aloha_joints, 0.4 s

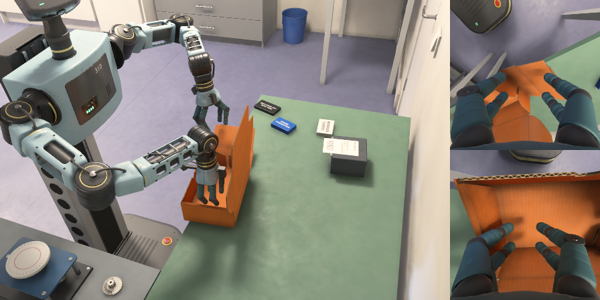R joints 71 21 -83 84 71 -86 -33, 502 -49 866, 4 1 -100, -9 100 0, 34, tips 18 -25 131, 19 25 131, -19 26 131, -19 -25 131. L joints 54 72 -62 132 73 -79 -64, 399 218 924, 19 -14 -97, 53 85 -2, 58, tips 18 37 131, 19 -37 131, -19 -37 131, -19 37 131. Torso joints 700. Base. Camera 896 -790 1770, -31 69 -65, 93 36 -7
[0.945, 1.253, -1.089, 2.303, 1.266, -1.379, -1.120, 0.52, 0.018, 0.037, 0.131, 0.019, -0.037, 0.131, -0.019, -0.037, 0.131, -0.019, 0.037, 0.131, 1.247, 0.364, -1.456, 1.457, 1.234, -1.504, -0.577, 0.30, 0.018, -0.025, 0.131, 0.019, 0.025, 0.131, -0.019, 0.026, 0.131, -0.019, -0.025, 0.131, 0.700, 0.000, 0.000, 0.000]

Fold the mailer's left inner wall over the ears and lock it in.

[0.726, 1.640, -1.204, 2.416, 1.036, -0.812, -1.305, 0.52, 0.018, 0.037, 0.131, 0.019, -0.037, 0.131, -0.019, -0.037, 0.131, -0.019, 0.037, 0.131, 1.167, 0.290, -1.493, 1.288, 1.210, -1.424, -0.653, 0.30, 0.018, -0.024, 0.130, 0.019, 0.025, 0.131, -0.019, 0.025, 0.132, -0.019, -0.024, 0.131, 0.700, 0.000, 0.000, 0.000]
